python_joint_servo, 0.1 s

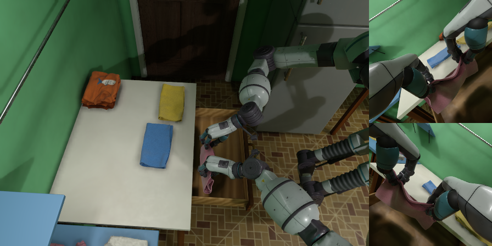R joints 86 29 -75 113 13 -76 68, 731 73 861, 29 6 -96, 93 22 30, 2, tips 22 47 153, 31 69 155, 6 69 154. L joints 98 64 -89 119 25 -47 67, 733 217 864, 27 -7 -96, -93 23 -28, 2, tips 23 -45 153, 31 -67 155, 6 -67 154. Torso joints 416. Base. Camera 817 755 1963, 3 -59 -81, -100 -7 1
right.servo_j([1.504, 0.502, -1.314, 1.980, 0.231, -1.329, 1.184])
right.gripper.move(0.002)
right.move_thumb(0.022, 0.047, 0.153)
right.move_index(0.031, 0.069, 0.155)
right.move_middle(0.006, 0.069, 0.154)
left.servo_j([1.719, 1.113, -1.546, 2.085, 0.436, -0.817, 1.175])
left.gripper.move(0.002)
left.move_thumb(0.023, -0.045, 0.153)
left.move_index(0.031, -0.067, 0.155)
left.move_middle(0.006, -0.067, 0.154)
torso.move(0.416)
base.move(0.000, 0.000, 0.000)

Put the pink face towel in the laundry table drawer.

right.servo_j([1.485, 0.499, -1.319, 1.956, 0.206, -1.300, 1.188])
right.gripper.move(0.000)
right.move_thumb(0.025, 0.073, 0.143)
right.move_index(0.029, 0.050, 0.147)
right.move_middle(0.006, 0.062, 0.150)
left.servo_j([1.685, 1.103, -1.541, 2.064, 0.390, -0.797, 1.194])
left.gripper.move(0.000)
left.move_thumb(0.024, -0.072, 0.143)
left.move_index(0.029, -0.048, 0.146)
left.move_middle(0.006, -0.059, 0.150)
